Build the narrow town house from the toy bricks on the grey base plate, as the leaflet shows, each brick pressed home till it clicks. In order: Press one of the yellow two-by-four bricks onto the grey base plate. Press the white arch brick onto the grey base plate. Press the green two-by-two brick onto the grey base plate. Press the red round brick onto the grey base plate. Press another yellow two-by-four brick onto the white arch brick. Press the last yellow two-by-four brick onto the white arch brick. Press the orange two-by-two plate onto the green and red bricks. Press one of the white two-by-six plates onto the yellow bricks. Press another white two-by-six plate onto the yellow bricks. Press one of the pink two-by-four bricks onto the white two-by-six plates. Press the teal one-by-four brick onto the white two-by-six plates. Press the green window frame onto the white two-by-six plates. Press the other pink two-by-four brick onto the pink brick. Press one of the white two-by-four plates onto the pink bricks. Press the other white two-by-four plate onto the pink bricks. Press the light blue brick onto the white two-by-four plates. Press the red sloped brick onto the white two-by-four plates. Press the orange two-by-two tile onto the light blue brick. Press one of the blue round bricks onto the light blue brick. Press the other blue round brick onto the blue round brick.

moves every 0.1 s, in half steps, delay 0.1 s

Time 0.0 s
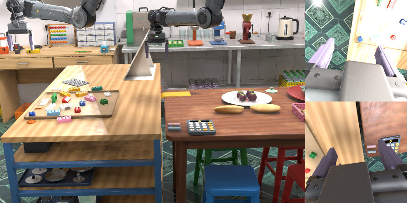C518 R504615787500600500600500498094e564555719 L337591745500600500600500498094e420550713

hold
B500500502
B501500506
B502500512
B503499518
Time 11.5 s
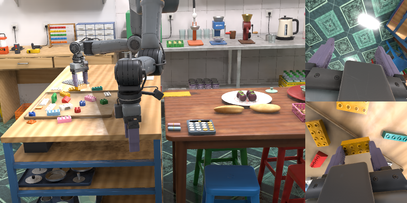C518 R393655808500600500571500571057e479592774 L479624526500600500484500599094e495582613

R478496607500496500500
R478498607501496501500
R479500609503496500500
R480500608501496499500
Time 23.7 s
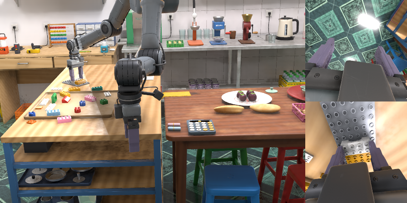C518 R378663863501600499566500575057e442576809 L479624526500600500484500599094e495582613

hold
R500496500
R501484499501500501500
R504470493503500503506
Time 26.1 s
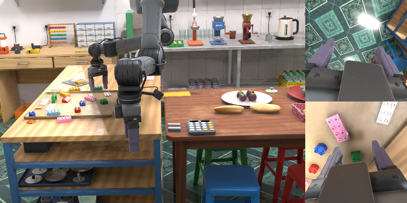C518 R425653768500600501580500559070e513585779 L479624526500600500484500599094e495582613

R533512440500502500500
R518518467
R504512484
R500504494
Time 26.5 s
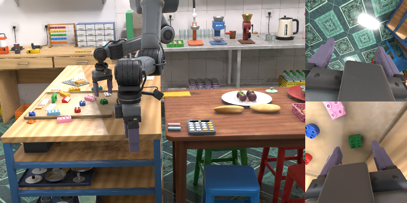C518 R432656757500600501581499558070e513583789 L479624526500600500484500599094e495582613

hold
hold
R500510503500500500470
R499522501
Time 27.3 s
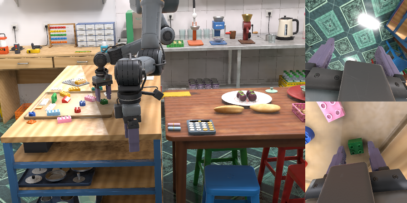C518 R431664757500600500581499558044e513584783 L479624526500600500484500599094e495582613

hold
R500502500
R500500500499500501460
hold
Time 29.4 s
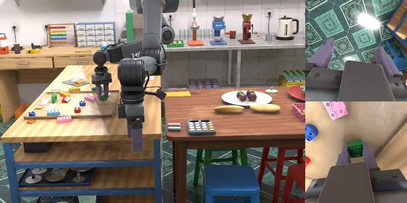C518 R430661755500600500580500560031e512584784 L484624525500600500481500598094e497582613

B502499554
B501499548
B501500534
B501500516
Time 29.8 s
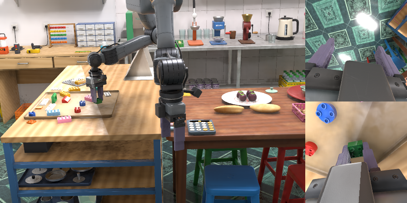C518 R424661744500600500570500572031e501584786 L512624525500600500467500594094e512582614

hold
hold
hold
hold
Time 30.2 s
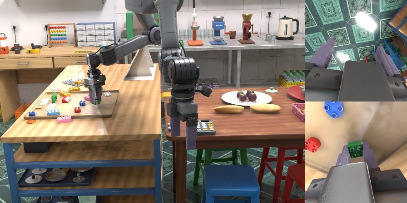C518 R423661742500600500568500574031e499584786 L517624526500600500464500593094e514582615

hold
hold
hold
hold
Re501502490
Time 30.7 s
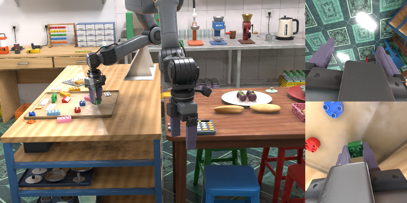C518 R423661742500600500568500574031e499584786 L517624526500600500464500593094e514582615

R499496501
R497488509
R487480529
R473478557
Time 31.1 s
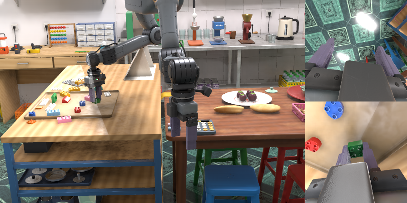C518 R423659744500600500568500574031e499584785 L517624526500600500464500593094e514582615

R462482577
R458486590
R456488596
R456490599
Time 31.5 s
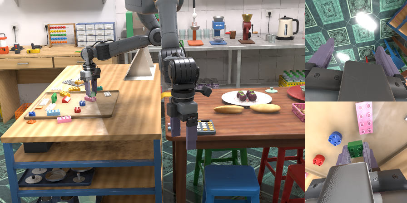C518 R414655761500600499568501574031e502584775 L517624526500600500464500593094e514582615

R454490597
R456490596
R454490597503498500500
R454492597
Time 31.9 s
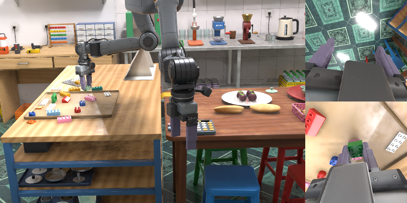C518 R405653783500600499568501574031e494587764 L517624526500600500464500593094e514582615

R454490597
R456490596
R457488597
R458486599
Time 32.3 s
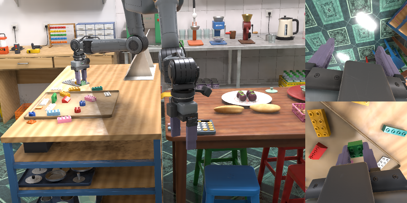C518 R395651804500600500567500574031e478591764 L517624526500600500464500593094e514582615

R460484597
R463482597
R466478597500498500500
R467476598
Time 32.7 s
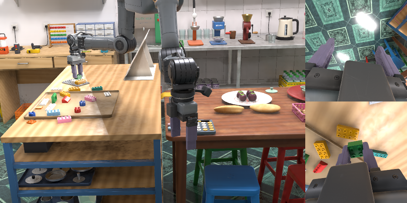C518 R386648826500600500567500574031e462592772 L517624526500600500464500593094e514582615

R468474597
R470474598
R468474600
R467474598
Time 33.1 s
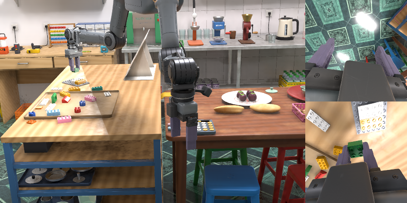C518 R379642847500600499566501575031e448589785 L517624526500600500464500593094e514582615

R468474597
R470476598
R470476595
R472480587
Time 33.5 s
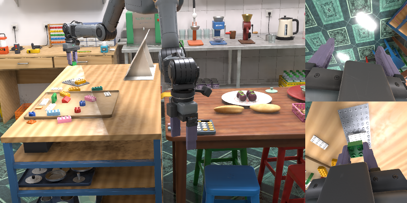C518 R372637869500600499566501575031e435579801 L517624526500600500464500593094e514582615

R478488570
R485500544
R493510521
R497512506
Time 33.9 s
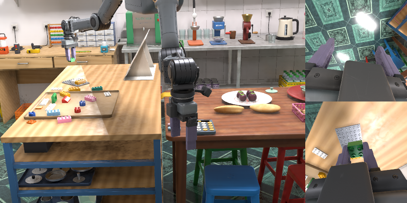C518 R368635882500600499566500575031e427567815 L517624526500600500464500593094e514582615

R500510500
hold
hold
R500500500
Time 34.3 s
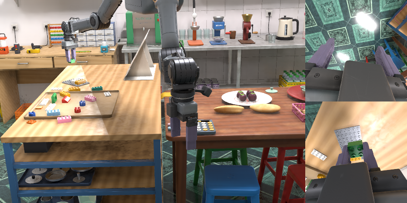C518 R368637883500600500566500575031e426566816 L517624526500600500464500593094e514582615

hold
R500502500 L500502500
R500512500e499512499 L500512500e500512500
R500526500e499528499 L500526500e500528500
R500540500e499540499 L500540500e500540500
R500550500e500542500 L500550500e499544501
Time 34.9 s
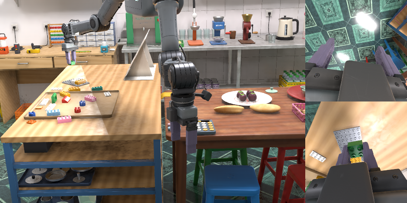C518 R368641883500600500566500575031e426569815 L517628526500600500464500593094e514585615

R500552500e500542500 L500552500e499544501
R500546500e500542500 L500546500e500542500
R500540500e500542500 L500540500e500542500
R500542500e500542500 L500542500e500542500
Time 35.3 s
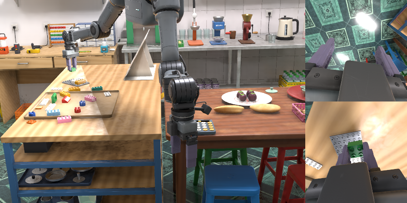C518 R368652883500600500566500575031e426578816 L517639526500600500464500593094e514595615

R500542500e500542500 L500542500e500542500
R500532500e501544499 L500532500e501540499
R500516500e503534497 L500516500e501530499
hold
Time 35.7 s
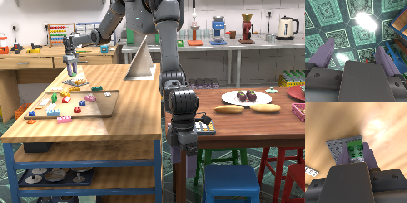C518 R368660883500600500566500575031e426588815 L517647526500600500464500593094e514604615

hold
hold
L500502500
hold
R500510500
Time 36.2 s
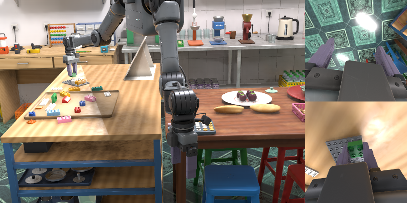C518 R368660883500600500566500575031e426590815 L517647526500600500464500593094e514605615

R500522500
R500522500
R500514500
R500508500
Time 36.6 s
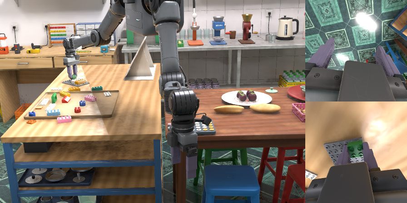C518 R368663883500600499566500575031e426589816 L517647526500600500464500593094e514605615

R500506500
R503512497
R506522494
R507526493501500499500
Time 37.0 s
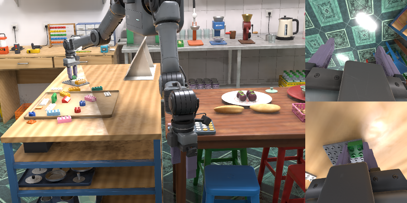C518 R368665883500600500566500575031e426588816 L517647526500600500464500593094e514605615

hold
hold
R504510496
R501502499500500500510
R500502500500500500507
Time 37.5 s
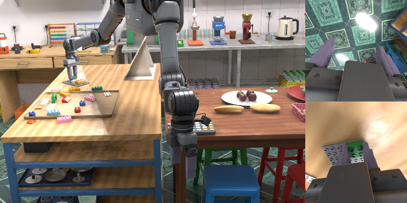C518 R368665883500600500566500575030e426589816 L517647526500600500464500593094e514605615

hold
R500500500
hold
hold
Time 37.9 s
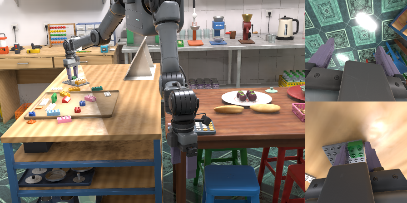C518 R368665883500600500566500575037e425588816 L517647526500600500464500593094e514605615

hold
R500494500
R500490500
R500488500
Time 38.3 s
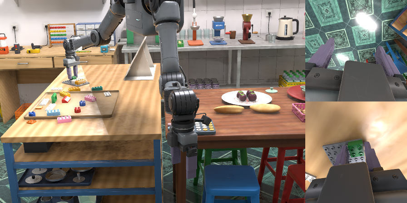C518 R368664883500600500566500575037e426589816 L517647526500600500464500593094e514605615

R500488500
R500492500
hold
hold
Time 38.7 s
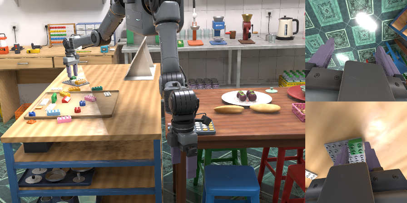C518 R368662883500600500566500575037e426589815 L517647526500600500464500593094e514605615

R500500500
R500490500e500490500 L500490500e500490500
R500474500e500472500 L500474500e500472500
R500460500e500460500 L500460500e500460500
R500454500e500458500 L500454500e500458500
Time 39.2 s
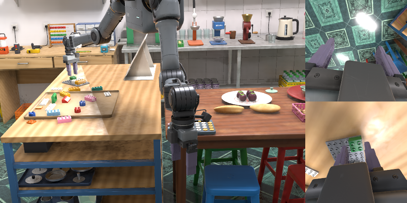C518 R368658883500600500566500575037e426587815 L517643526500600500464500593094e514603615

R500458500e500460500 L500458500e500458500
R500470500e499462501 L500470500e500464500
R500486500e499478501 L500486500e500480500
hold
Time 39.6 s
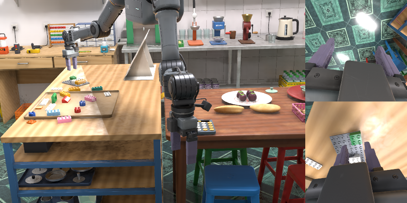C518 R368650883500600500566500575037e426578815 L517635526500600500464500593094e514594615

L500500500
hold
hold
hold
B500500509
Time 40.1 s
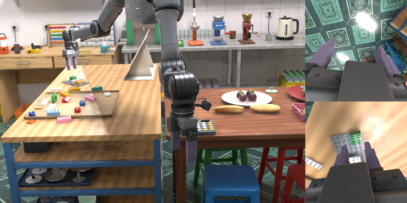C518 R368650883500600500566500575037e426577816 L517635526500600500464500593094e514593615

B500500525
B500500537
B500500535
B500500520
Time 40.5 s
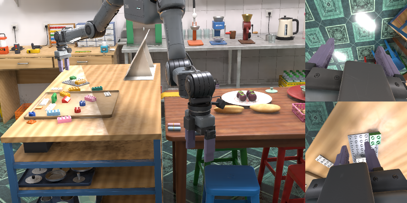C518 R355650872500600500560500580037e420577811 L532635528500600500457500590094e521593616

hold
hold
hold
hold
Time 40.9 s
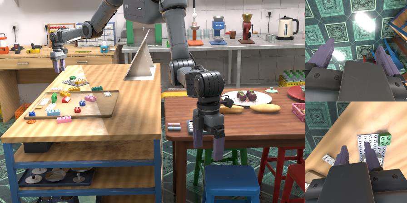C518 R352650869500600500559500581037e416577808 L536635529500600500455500589094e524593617

hold
R503490491500500500508
R507482476
R514488444500498500500
R522496419499496499500
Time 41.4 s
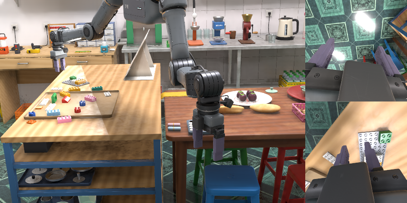C518 R352648867500600500559500581039e418580805 L536635529500600500455500589094e524593617

R526504403499494499500
R526506400500490500500
R524508399500488500500
R524508399499486499500
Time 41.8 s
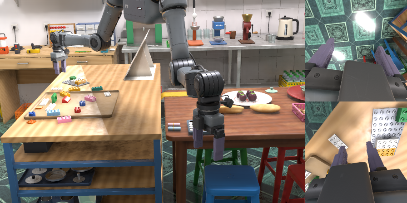C518 R358648847500600501554500584045e429593791 L536635528500600500455500589094e525593617

R526508400499486499500
R526508400500486500500
R527508399500484500500
R527508399499484499500
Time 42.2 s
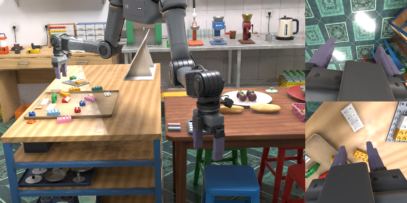C518 R363649825500600501545499589045e441600778 L536635528500600500455500589094e525593617

R526508400499486499500
R527506402499486499500
R533506402497486500500
R536506404499486501500
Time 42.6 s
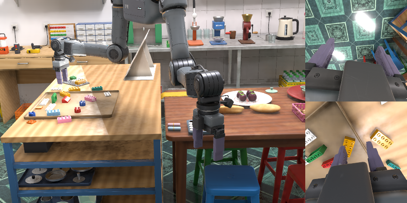C518 R369651803500600501534499594045e454603770 L536635528500600500455500589094e525593617

R539504404500486500500
R539502404499484499500
R540504406499484499500
R540504406500486500500
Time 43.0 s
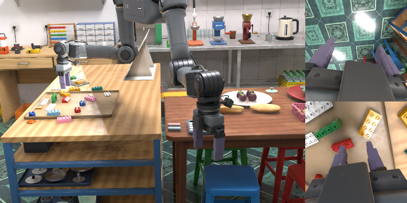C518 R378652781500600500524500597045e467603765 L536635528500600500455500589094e525593617

R540504406500486500500
R540502406499486499500
R540502406497486500500
R540502406499484501500
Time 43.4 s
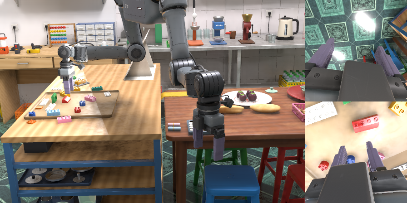C518 R387652760500600501513499599045e477602768 L536635528500600500455500589094e525593617

R540504406500486500500
R539504407499488499500
R537504409499492499500
R533508416
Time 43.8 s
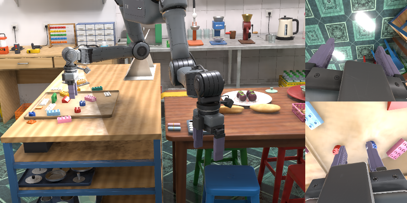C518 R396653739500600500502500600045e480601774 L536635529500600500455500589094e525593617

R523514441500498500500
R511518469
R504512490
hold
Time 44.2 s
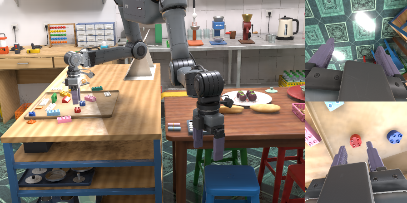C518 R401656726500600501500499600045e476601778 L536635528500600500455500589094e525593617

R500500500
hold
R500502500500500500494
R500510500
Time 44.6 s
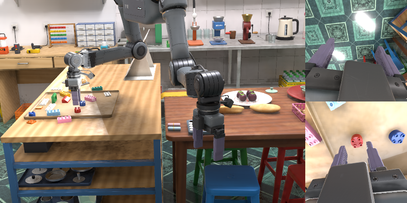C518 R402656726500600500500500600045e476601777 L536635528500600500455500589094e525593617

R499522501
R499534501
R499540501
R499532501
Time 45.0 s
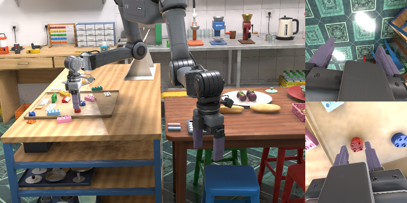C518 R402662726500600501500499600039e476601777 L536635528500600500455500589094e524593617

R499520501
R499510501
hold
hold
